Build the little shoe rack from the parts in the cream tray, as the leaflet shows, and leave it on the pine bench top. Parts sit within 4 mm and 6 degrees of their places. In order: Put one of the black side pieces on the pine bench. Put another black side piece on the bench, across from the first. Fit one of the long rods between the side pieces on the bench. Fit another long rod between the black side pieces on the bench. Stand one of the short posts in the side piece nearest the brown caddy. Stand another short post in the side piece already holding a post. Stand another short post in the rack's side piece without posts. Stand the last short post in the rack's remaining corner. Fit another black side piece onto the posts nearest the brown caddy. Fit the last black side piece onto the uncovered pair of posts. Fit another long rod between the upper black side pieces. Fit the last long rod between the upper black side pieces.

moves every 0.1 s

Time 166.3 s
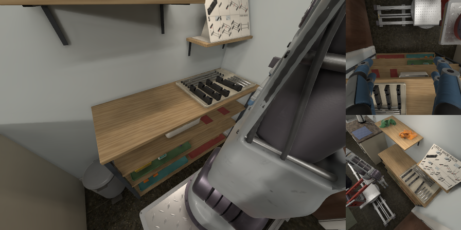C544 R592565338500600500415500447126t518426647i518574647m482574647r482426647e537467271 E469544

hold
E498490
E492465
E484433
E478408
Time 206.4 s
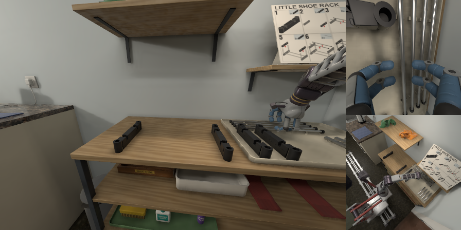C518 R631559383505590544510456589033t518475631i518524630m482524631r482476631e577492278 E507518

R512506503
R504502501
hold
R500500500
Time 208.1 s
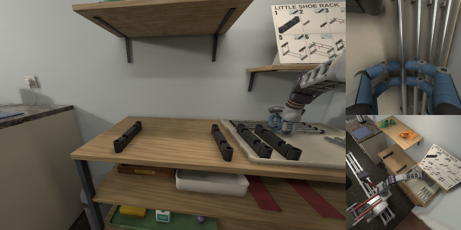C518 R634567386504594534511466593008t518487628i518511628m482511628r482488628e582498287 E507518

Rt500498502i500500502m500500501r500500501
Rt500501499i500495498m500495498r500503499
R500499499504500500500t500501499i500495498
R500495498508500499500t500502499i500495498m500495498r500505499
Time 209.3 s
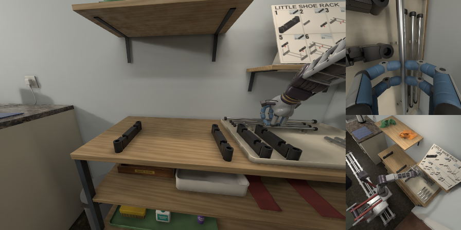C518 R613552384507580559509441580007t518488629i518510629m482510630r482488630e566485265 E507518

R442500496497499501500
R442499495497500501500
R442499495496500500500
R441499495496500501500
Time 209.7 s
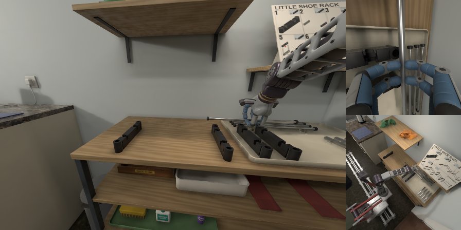C518 R590552381506583555509444583007t518488629i518510629m482511630r482488630e558483259 E507518

R441500496496499501500
R442499496497500501500
R442500495496500501500
R442499495497500501500
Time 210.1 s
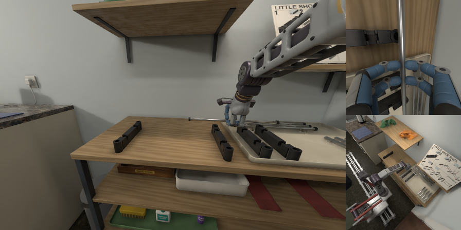C518 R566552379506586551510449585007t518488629i518510629m482511630r482488630e553482256 E507518

R442499496497499501500
R441499496497499501500
R441499496496499501500
R442500495496500501500
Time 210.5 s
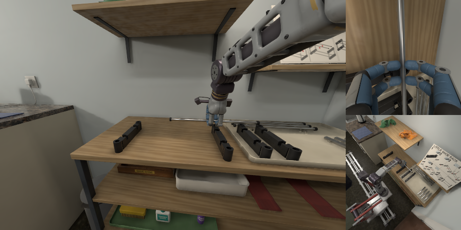C518 R543552377505588547510452587007t518488629i518510629m482511630r482488630e549482255 E507518

R442500495496500500500
R442500496497500500500
R445501497497499501500
R450503499
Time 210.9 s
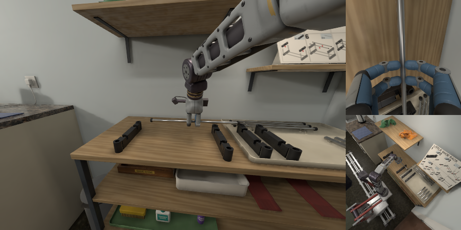C518 R523552375505590544510456589007t518488629i518510629m482511630r482488630e544483259 E507518

R457505501499500501500
R462506503
R469506503
R475504502
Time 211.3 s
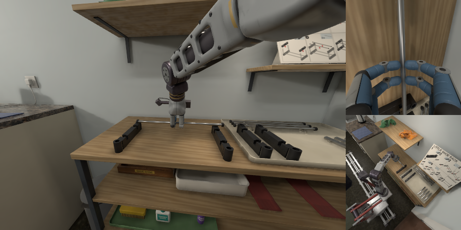C518 R505554375505591542510457590007t518488629i518510629m482511630r482488630e539484264 E507518

R486503501
hold
hold
hold
R501501501
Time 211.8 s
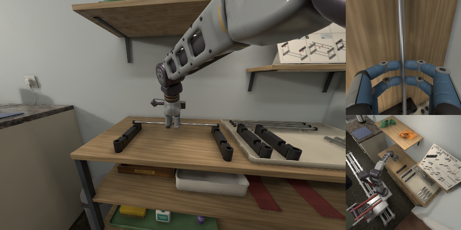C518 R501555375504590542510457590007t518488629i518510629m482511630r482488630e537485265 E507518

R501503501
R501505501
R501505500
R501506500t500504498i500492496r500511493
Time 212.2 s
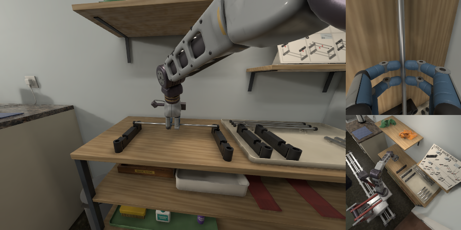C518 R501556376504590542510457590007t518488629i518510629m482511630r482488630e537485266 E507518

R500506500
R500506500
R500506500
R500506500
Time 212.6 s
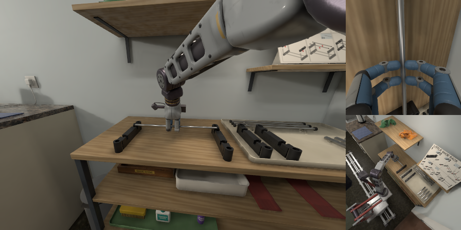C518 R501559376504590542510457590007t518488629i518510630m482511630r482488630e537485266 E507518

R500506500
R500506500
R500506500
R500506500
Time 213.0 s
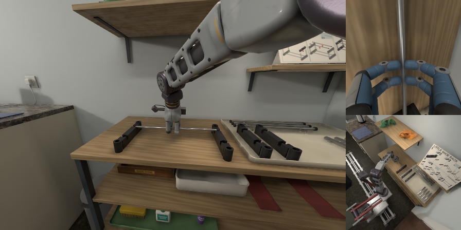C518 R501561376504591542510457590007t518488629i518510630m482511630r482488630e537485266 E507518

R500506499
R500506500
R500506500
R500500500
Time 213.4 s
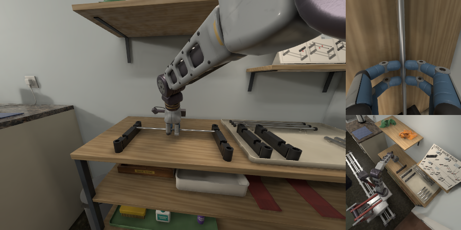C518 R501563376504590543510457590007t518488629i518511630m482511630r482488629e537485267 E507518

hold
hold
hold
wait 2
R500500500t500502499i500494497m500494497r500507496
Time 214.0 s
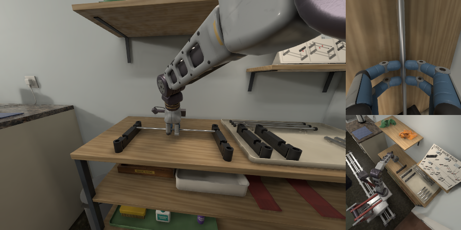C518 R501563376504590542510457590007t518488629i518511630m482511630r482488629e537485267 E507518

Rt500501500i500499499m500498499r500502499
Rt500499500i500501500m500501500r500499500
hold
R500501500t500498500i500501500m500501500r500499500
R500499499i500502500m500502500r500498500
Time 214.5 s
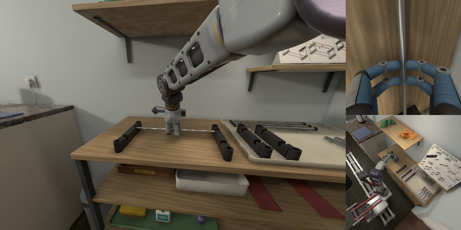C518 R501563376504590542510457590009t518486629i518512630m482512630r482487630e537485267 E507518

R499491496t500496500i500504500m500504500r500496500
R500481492i500504500m500505500r500496500
R503470487i500504500
R507463484501500500500t500499501i500503501r500498501
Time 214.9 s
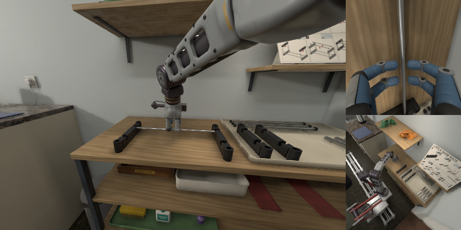C518 R502555372504590543510457590017t518483629i518516630m482517630r482483630e538484263 E507518

R512456481t500499501m500502500
R518455479501500500500
R525455477501500500500i500501500
R531460475502500500500
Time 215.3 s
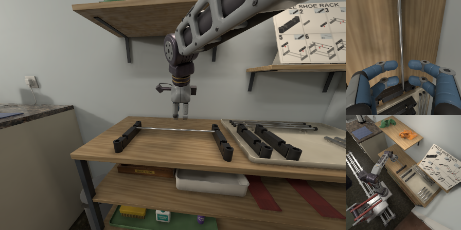C518 R510537363504590544510455589019t518482630i518518631m482518630r482483630e544481252 E507518

R538470474
R545481474501500499500
R549491475501500499500
R551497475
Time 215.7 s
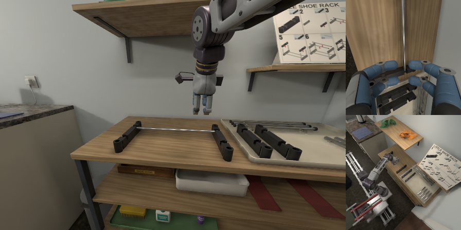C518 R528530353504588546509453588020t518482630i518518631m482518630r482483630e551480236 E507518

R553499476501501500500
R553500477502501500500
R554501481
R555502485501500499500
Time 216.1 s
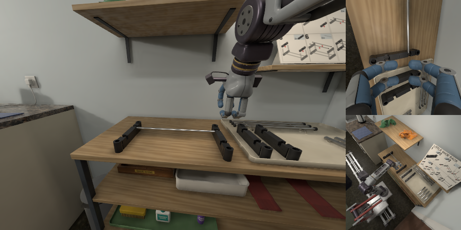C518 R550530345504587548510452587020t518482630i518518631m482518630r482483630e552481222 E507518

R557503491501500499500
R557505495
R558506501501501499500
R557507504501501499500
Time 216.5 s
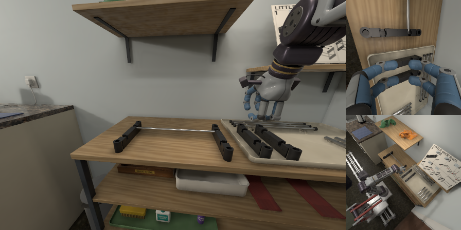C518 R572532344504587550510450586020t518482630i518518631m482518630r482483630e547481221 E507518

R557507507502500499500
R557508508502500499500
R557508508
R556509509501501499500
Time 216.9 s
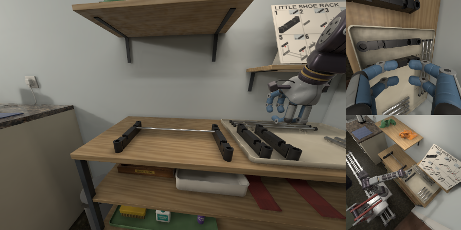C518 R595535347504586552509448585020t518482630i518518631m482518630r482483630e548480231 E507518

R553511515502501499500
R548514523
R538517534502500499500
R528520543502500499500
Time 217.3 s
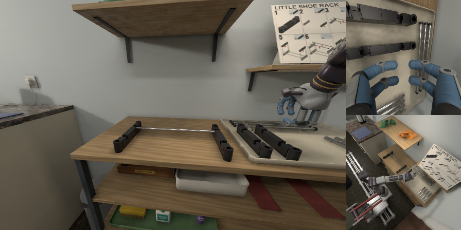C518 R612541358505584554509446584020t518482630i518518631m482518630r482483630e556481245 E507518

R516522549
R509523551502500499500
R507522551
R510523549
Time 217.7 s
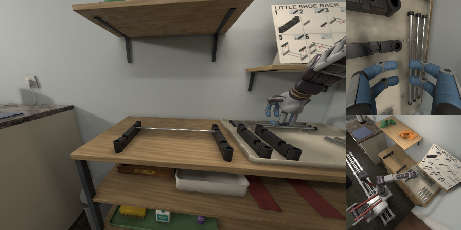C518 R617550379506583555509445583020t518482630i518518631m482518630r482483630e566484262 E507518

R519522541499501500500
R527521530498501500500
R532518519497500500500
R531515512497500501500
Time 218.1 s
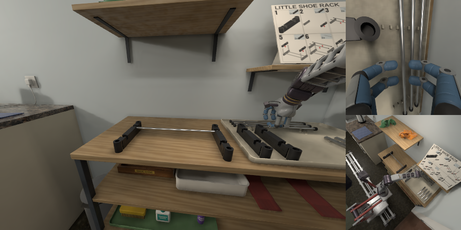C518 R627557390506585552509448585020t518482630i518518631m482518630r482483630e575491277 E507518

R528511508497500501500
R522509506497500500500
R513506504
hold
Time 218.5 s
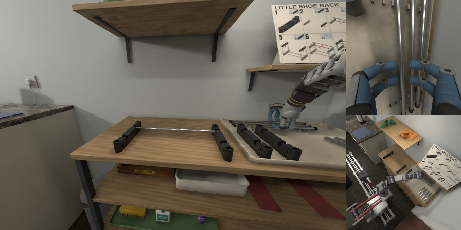C518 R635561392505587549510451587020t518482630i518518631m482518630r482483630e581496284 E507518

hold
hold
R500506503t500501500i500499500r500501500
R501512505499500500500t500503499i500496498m500496498r500504498
R501514506495500501500t500501500i500499500m500499500r500501500
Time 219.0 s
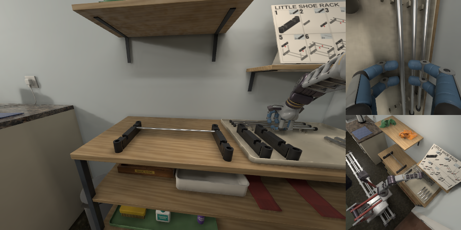C518 R635564394505588548510452587016t518484630i518516630m482517629r482484630e582497285 E507518

R501509504492500501500t500501500i500498500m500498500r500502500
R500508502491500501500t500503499i500495498m500496499r500505498
R500506501492500501500t500499500i500499500m500500501r500501500
R500505502493500501500t500499501i500501501r500498501
